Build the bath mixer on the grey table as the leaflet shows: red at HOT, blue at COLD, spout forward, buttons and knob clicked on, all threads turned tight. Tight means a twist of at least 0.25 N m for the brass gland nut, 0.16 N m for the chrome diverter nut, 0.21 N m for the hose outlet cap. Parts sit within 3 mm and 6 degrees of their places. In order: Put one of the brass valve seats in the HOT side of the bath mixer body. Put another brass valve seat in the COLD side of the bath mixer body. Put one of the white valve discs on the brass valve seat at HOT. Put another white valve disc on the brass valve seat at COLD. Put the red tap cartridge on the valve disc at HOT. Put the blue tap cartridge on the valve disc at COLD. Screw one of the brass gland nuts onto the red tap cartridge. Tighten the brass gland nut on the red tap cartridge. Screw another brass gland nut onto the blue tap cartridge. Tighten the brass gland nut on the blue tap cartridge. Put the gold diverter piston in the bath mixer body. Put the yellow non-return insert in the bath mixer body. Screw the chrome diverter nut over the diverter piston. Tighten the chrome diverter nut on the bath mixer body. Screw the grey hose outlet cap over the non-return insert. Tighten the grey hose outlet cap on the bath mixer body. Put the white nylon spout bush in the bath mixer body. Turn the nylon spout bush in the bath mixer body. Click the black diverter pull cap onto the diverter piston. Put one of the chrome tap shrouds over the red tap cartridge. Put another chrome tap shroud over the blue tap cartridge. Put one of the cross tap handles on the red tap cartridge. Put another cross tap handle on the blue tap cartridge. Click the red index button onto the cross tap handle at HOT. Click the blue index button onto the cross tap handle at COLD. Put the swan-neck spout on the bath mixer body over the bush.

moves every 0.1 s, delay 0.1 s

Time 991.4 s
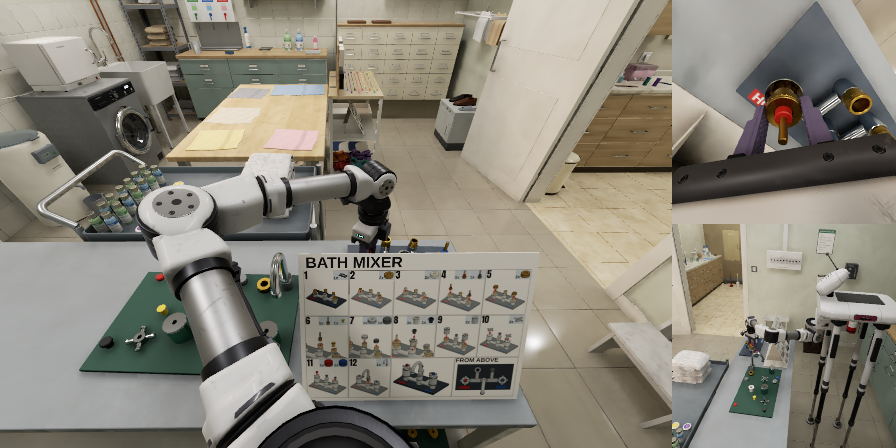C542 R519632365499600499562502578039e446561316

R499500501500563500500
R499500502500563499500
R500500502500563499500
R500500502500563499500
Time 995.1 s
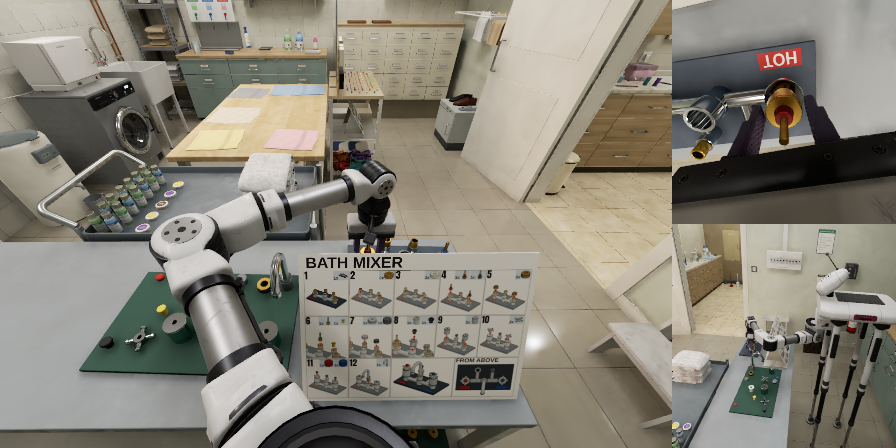C542 R519632366499600499402499482048e444573317

R500499500500437500500
R500499500500437500500
R500500500500437500500
R500501500500438501500e502497501
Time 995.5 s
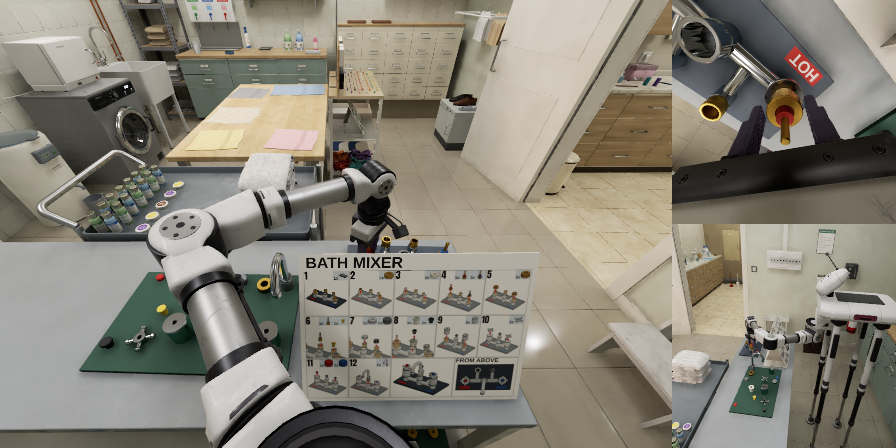C542 R519632366499600499451499413048e444571317

R500500500500446501500
R500500500500458500500
R500500500500476500500
hold
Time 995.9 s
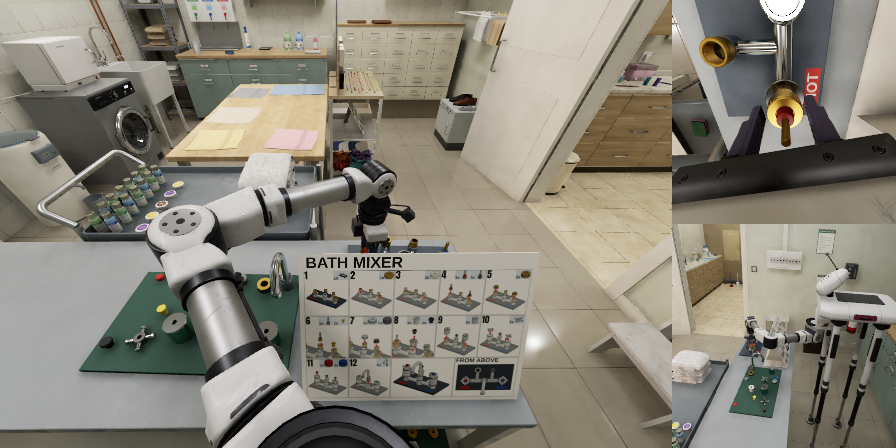C542 R518632366499600499524499403048e444569317

hold
hold
R500499500501500500482
hold
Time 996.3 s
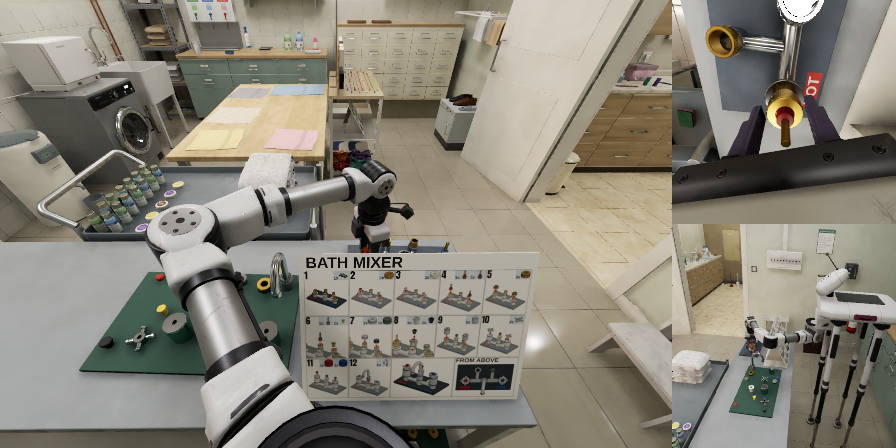C542 R519632366499600499532499405048e444569317

R500500500500500500500
hold
hold
hold
R500500500500507500500
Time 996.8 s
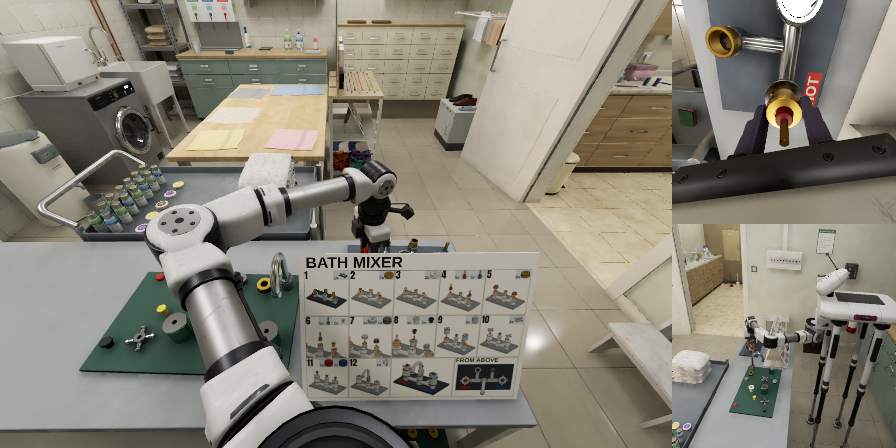C542 R519632366499600499532500405039e444569317

R500501500500519500500
R500501500500533500500
R500501500500544500500
R500501500500551500500
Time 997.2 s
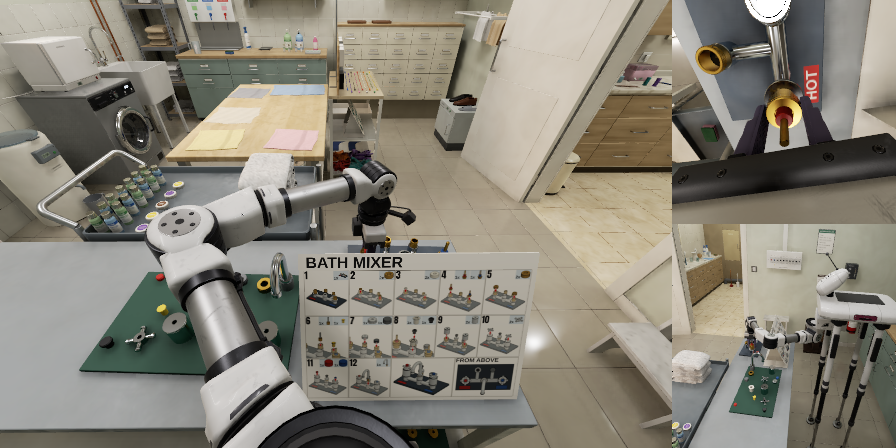C542 R519632366499600499501500400039e444569317

R499501500500553499500
R499501500500554499500
R499501500500554500500
R500501500500554500500
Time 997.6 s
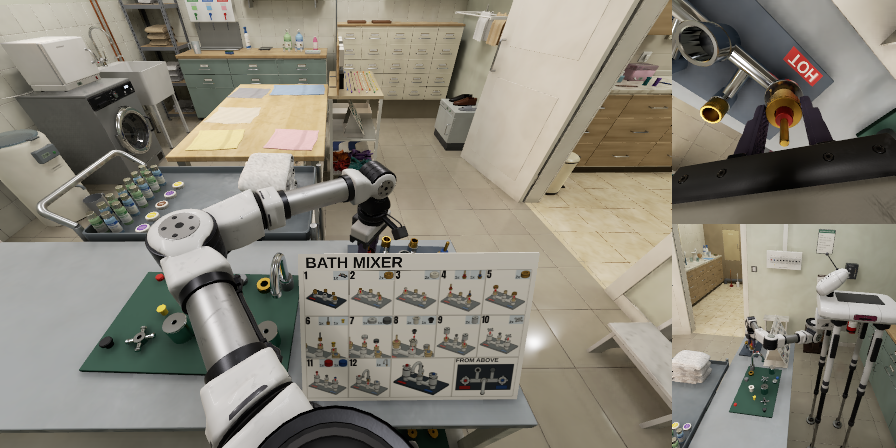C542 R518632366499600500433499426039e444571317

R500501500500553500500
R500501500500554500500
R500501500500554500500
R500501500500552500500
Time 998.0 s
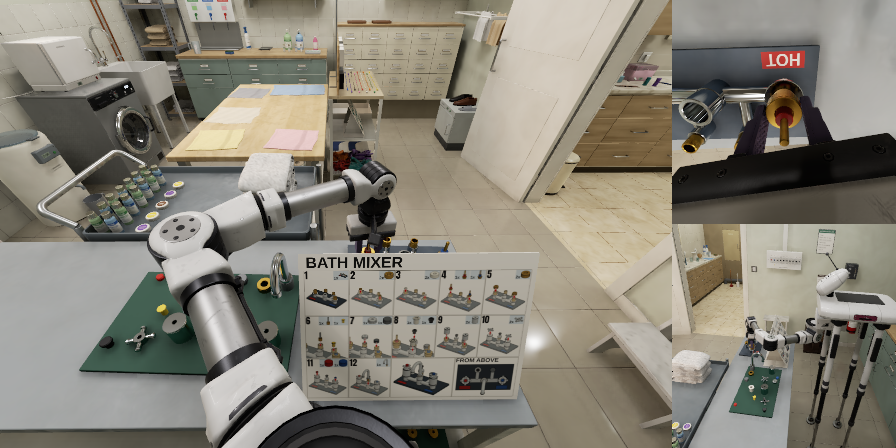C542 R519632366499600500400499492039e444572317

R500501500500547500500
R500501500500541500500
R500501500500536500500
R500501500500528500500
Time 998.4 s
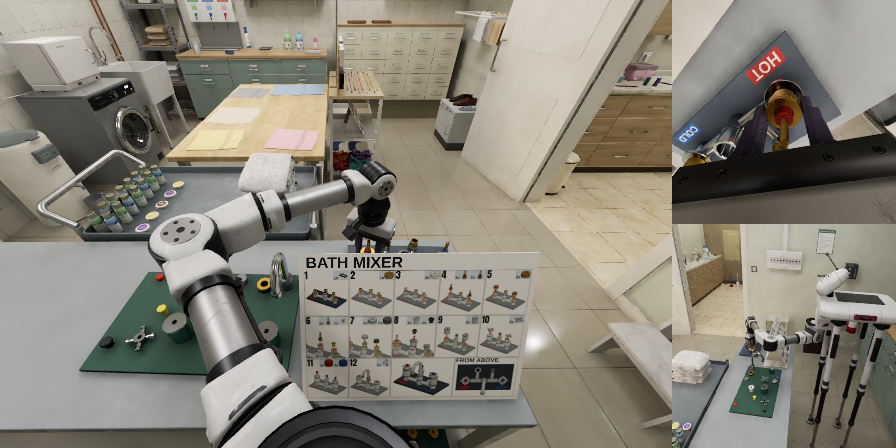C542 R519632366499600500414499551040e444573317

R500501500500520500500
R500501500500514500500
R500501500500510500500
R500500500500507500500
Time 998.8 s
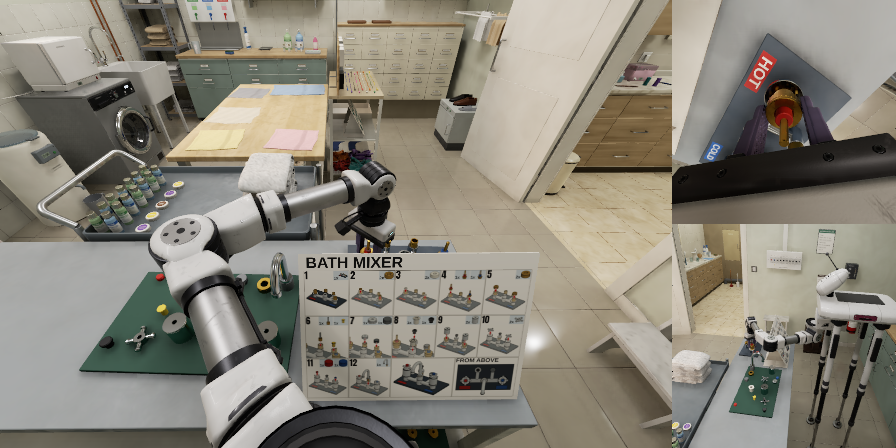C542 R519632366499600500429500570040e444574317

R500500500500505500500
R500500500500505500500
hold
hold
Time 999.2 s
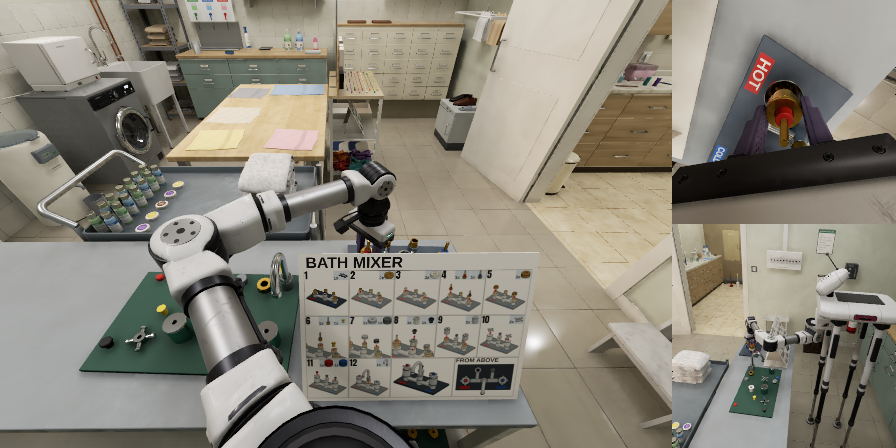C542 R518632366499600500432500574039e444574317

R500500500500501500513
hold
hold
hold
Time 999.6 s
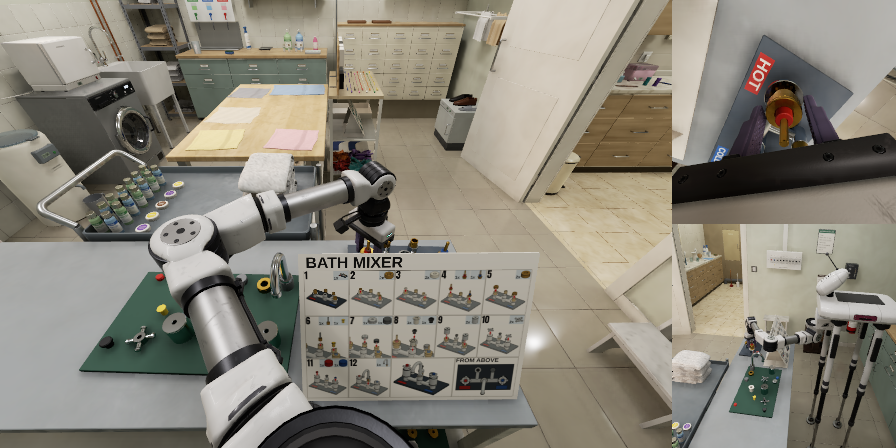C542 R518632366499600500433500574052e444574317

hold
hold
R500493500e500500500
R499483500
R496466502500498500500
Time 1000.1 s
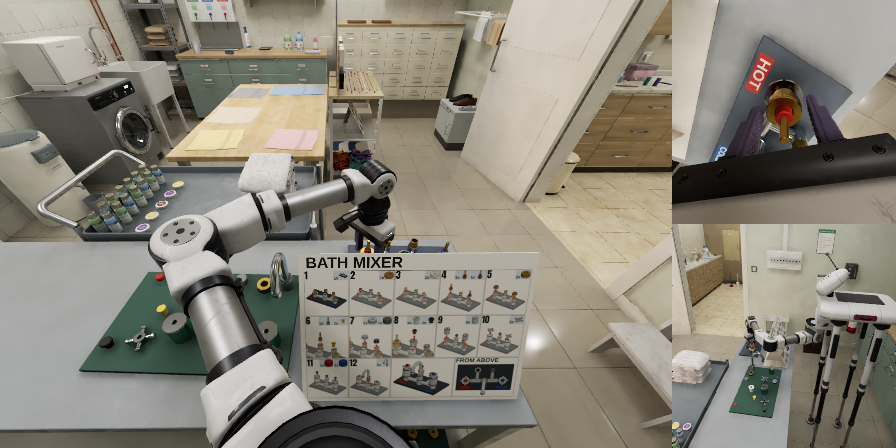C542 R518631365499600500433500574052e444574317

R490455504500493500500
R479454508500481500500
R470464511500469499500
R470479513501460499500
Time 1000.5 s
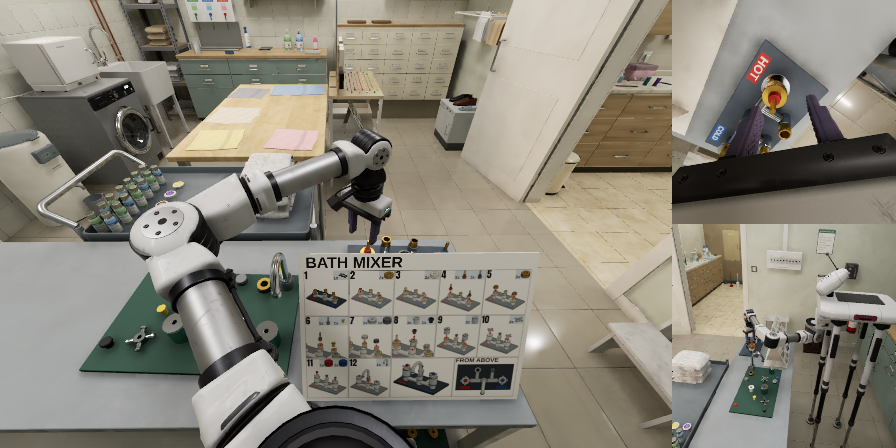C542 R513614368499600500421499562052e442566315

R474492511501457499500
R478500509501455500500
R479502508501455500500
R480504508501455500500
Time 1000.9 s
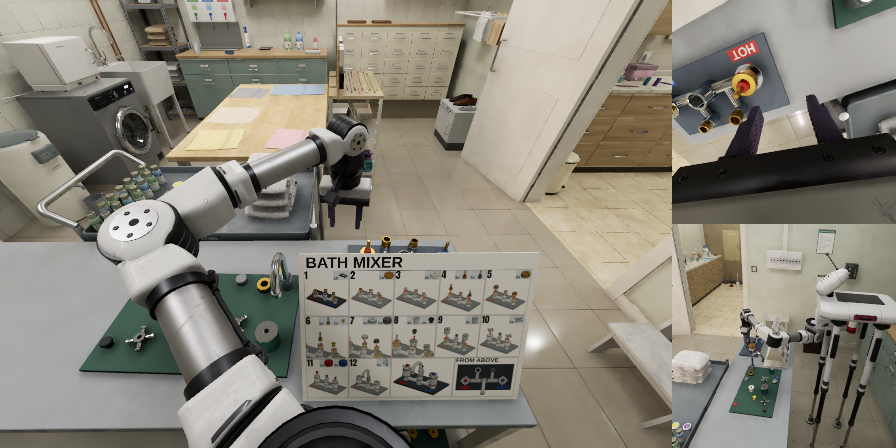C542 R502611372500600502400500505052e438562310

R480505508501456500500
R480506507501456501500
R479505505501455501500
R479505504501455501500
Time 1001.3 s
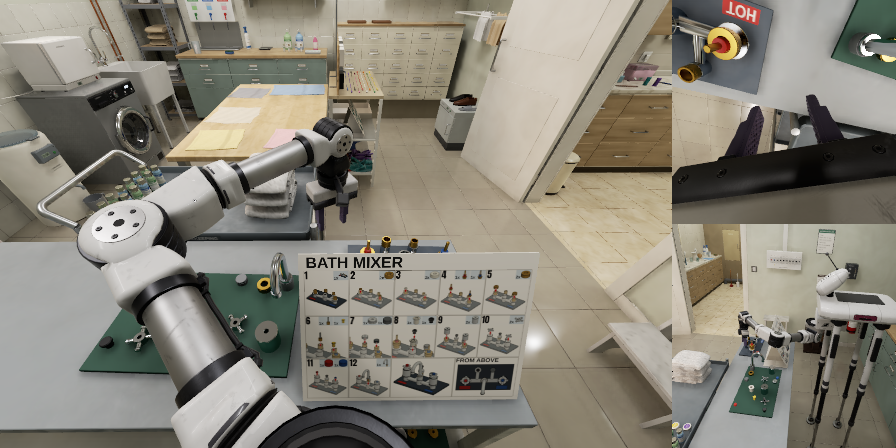C542 R494613375497600503416499446052e436560307

R479506503501455501500
R479506501501455501500
R479506499500455501500
R479506498500456501500
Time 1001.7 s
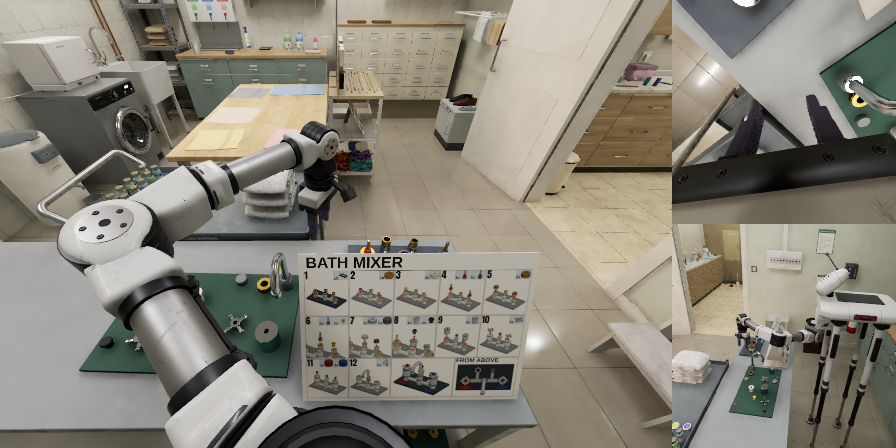C542 R485615375494600502465500406052e434558304

R479506497500456501500
R480506495500455501500
R480506493500455502500
R481506491499455502500
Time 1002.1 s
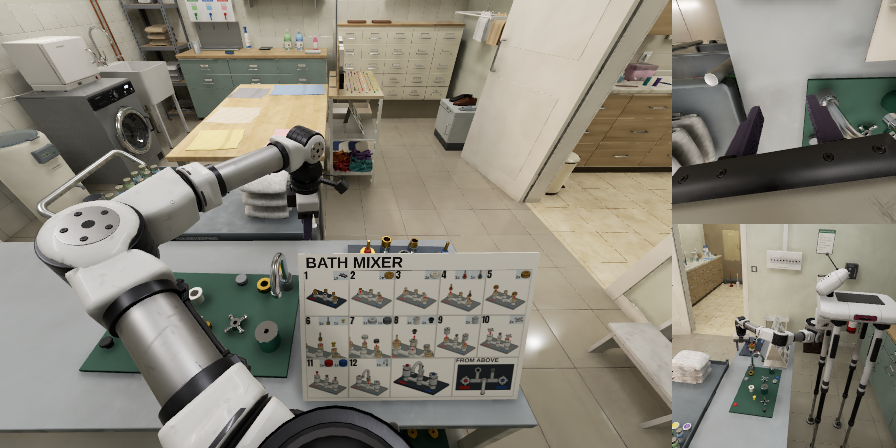C542 R477618374493600498527500404052e432556301

R482506490499455501500
R482506489499455501500
R483505488499456501500
R484505487499456501500
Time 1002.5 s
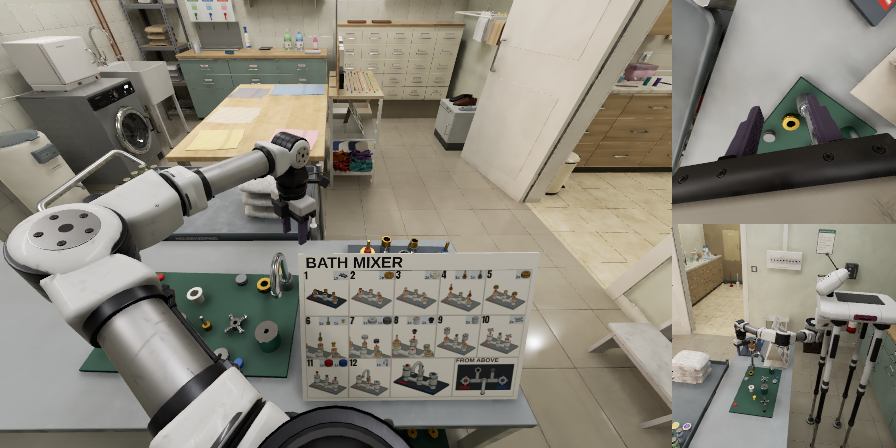C542 R470620370494600492578500438052e429554297

R485505486498455500500
R485506485498455500500
R486506485498455500500
R486506484498455500500
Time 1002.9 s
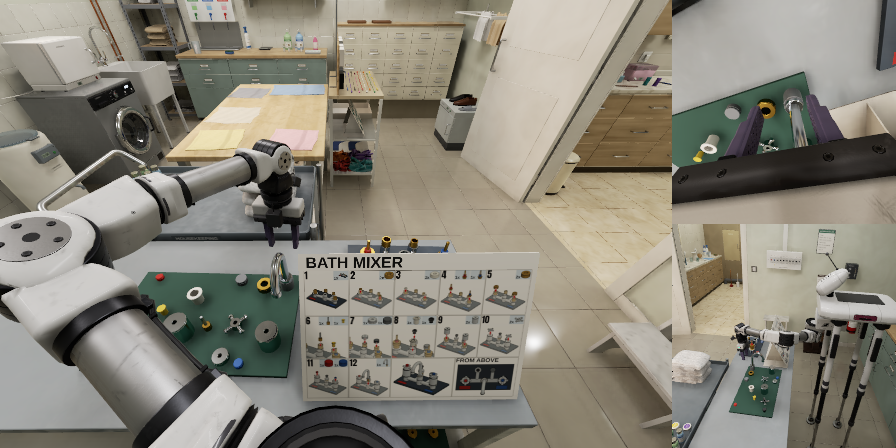C542 R463622364499599488600500496052e426552291

R484506483498456500500
R480509480498457499500e486500472
R478511477499460499500e481512468
R479514479499473500500e482517471
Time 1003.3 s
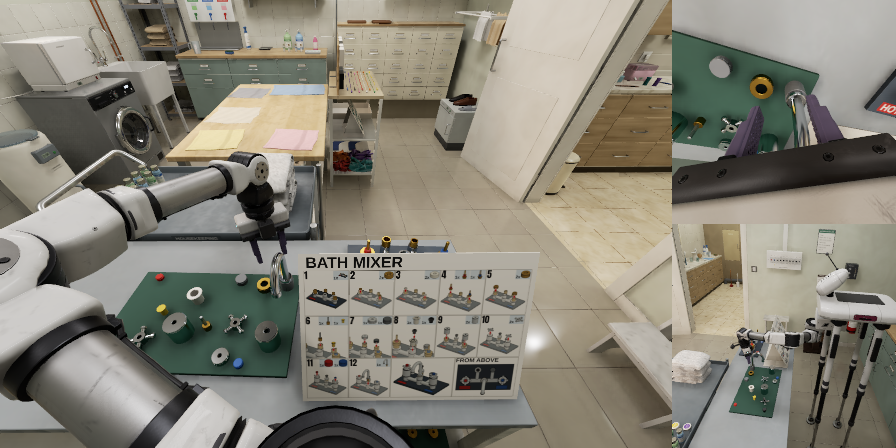C542 R456625356507599488584500555052e422550282

R483514484500487500500
R491510491500496500500
hold
hold
